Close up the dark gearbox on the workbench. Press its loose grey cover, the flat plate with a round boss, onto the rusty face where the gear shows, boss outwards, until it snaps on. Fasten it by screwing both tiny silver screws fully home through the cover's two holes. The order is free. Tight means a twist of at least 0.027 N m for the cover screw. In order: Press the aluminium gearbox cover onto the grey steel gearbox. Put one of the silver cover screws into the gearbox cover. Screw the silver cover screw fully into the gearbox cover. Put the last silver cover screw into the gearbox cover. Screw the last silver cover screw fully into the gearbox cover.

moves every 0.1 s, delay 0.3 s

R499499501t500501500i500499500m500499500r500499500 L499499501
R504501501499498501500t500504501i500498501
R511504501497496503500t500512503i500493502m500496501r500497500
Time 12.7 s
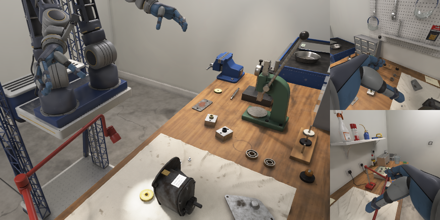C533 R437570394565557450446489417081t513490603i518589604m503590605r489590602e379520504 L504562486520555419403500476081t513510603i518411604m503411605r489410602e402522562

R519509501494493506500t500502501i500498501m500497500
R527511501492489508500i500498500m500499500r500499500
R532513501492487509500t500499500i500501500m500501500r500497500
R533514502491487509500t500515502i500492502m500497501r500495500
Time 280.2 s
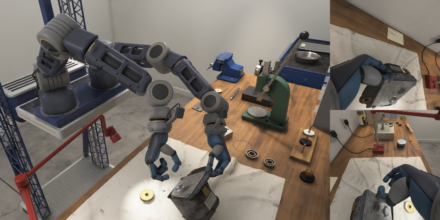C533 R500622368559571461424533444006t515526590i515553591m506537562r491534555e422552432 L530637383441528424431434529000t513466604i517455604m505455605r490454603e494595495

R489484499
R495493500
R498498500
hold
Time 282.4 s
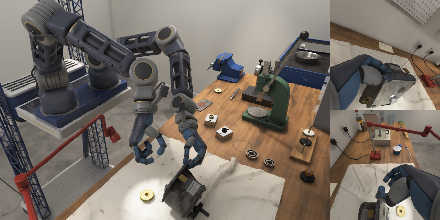C533 R493611368559571461424533444006t515526590i515553591m506537562r491534555e416545436 L513638394453529416412477541000t512466604i517455605m504454605r490453603e503585517

L488504506494500491500t506462475i499518490m501513493r501512495
L489503506495500493500m503515491r502513494
L490504506496500494500
L492505505497500495500
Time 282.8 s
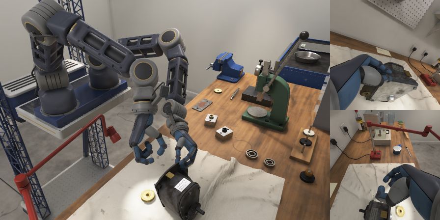C533 R493611368559571461424533444006t515526590i515553591m506537562r491534555e416545436 L508641398457527414410495543000t509465604i517455605m501452606r489451604e505590520

L494504504498500497500i499521489m500513494r501510496
L496504503
hold
L497504502t504464476i499522488m503515492
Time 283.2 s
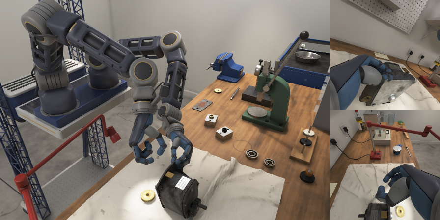C533 R493611368559571461424533444006t515526590i515553591m506537562r491534555e415545436 L505642399460526412410504543000t512464604i517453605m504453605r490453603e506592521

hold
hold
L499499501500500500500
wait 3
L499499501500500500500
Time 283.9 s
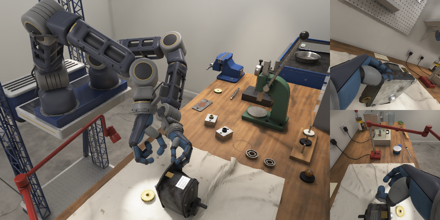C533 R493611368559571461424533444006t515526590i515553591m506537562r491534555e415545436 L505642399460525412410505542000t512464604i517453605m502453605r490453603e506592521

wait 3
Lt503471484i499517492m502511494r500507497
Lt501489496i500506498m501504498r500502499
Lt500501500i499499500m500499500r500499500
Lt500503500i499497500m499497500r500497500
Lt499504500i500495500m499495500r500495500
Lt500514499i500487499m500488499r500488499
Lt500513500i500487499r500491499
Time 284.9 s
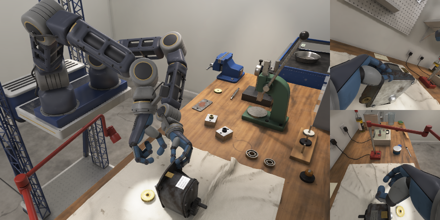C533 R493611368559571461424533444006t515526590i515553591m506537562r491534555e415545436 L505642399460525412410505542003t512467604i517451605m502451606r490451603e506593521

Lt501509500i500494500m500494500
Lm502499500
Li500503500
L500499502i500502500
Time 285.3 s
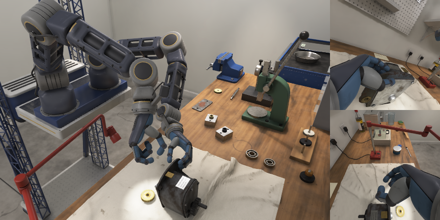C533 R493611368559571461424533444006t515526590i515553591m506537562r491534555e415545436 L505642399460525412410505543026t512479604i518439605m502441605r490442602e506592521

L502499508501501500500
L505498516t500501500i500500501r500499500
L509493525501500501500
L511486531t500503500i500497500m500498500r500497500
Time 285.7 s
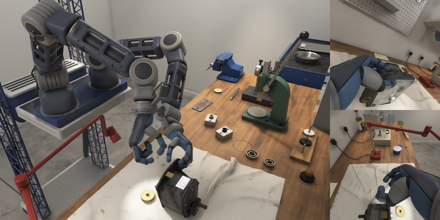C533 R493611368559571461424533444006t515526590i515553591m506537562r491534555e416545436 L506642400460526412410505543025t513479604i518442605m504441605r490441602e506592522

L510482533
L508480533t500504500i500496499m500496500r500496500
L506478532i500497500
L503477531t500504500i500496500m500496500r500496500
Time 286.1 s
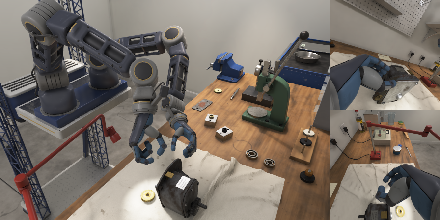C533 R493611368559571461424533444006t515526590i515553591m506537562r491534555e415545436 L510637413460526412410504543029t513481604i518440605m504440605r490439602e508587535

L501481525
L500486517
L499492509
hold
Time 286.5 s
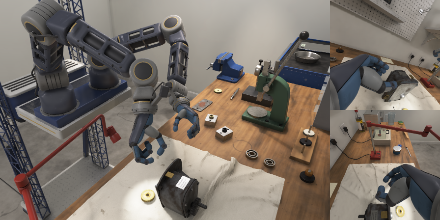C533 R493611368559571461424533444006t515526590i515553591m506537562r491534555e415545436 L512628425460526412410504543036t512485604i518436605m504436605r490435602e506580549

hold
L499499500
hold
hold
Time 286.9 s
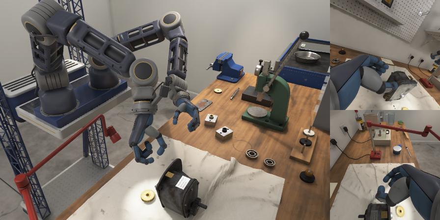C533 R493611368559571461424533444006t515526590i515553591m506537562r491534555e416545436 L512627428459526412410504543038t512486604i518435605m504435605r490434602e506579551

hold
hold
hold
hold
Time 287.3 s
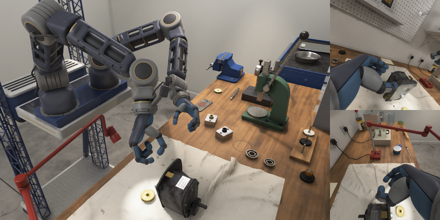C533 R493611368559571461424533444006t515526590i515553591m506537562r491534555e416545436 L512627427459526412410504543038t512486604i518435605m504435605r490434602e506579551

hold
hold
hold
hold
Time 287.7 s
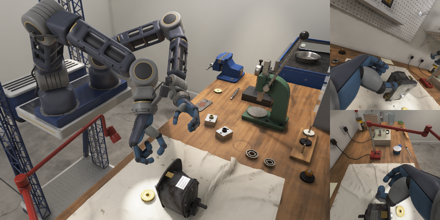C533 R493611368559571461424533444006t515526590i515553591m506537562r491534555e416545436 L512627427459526412410504543038t512486604i518435605m504435605r490434602e506579551

done
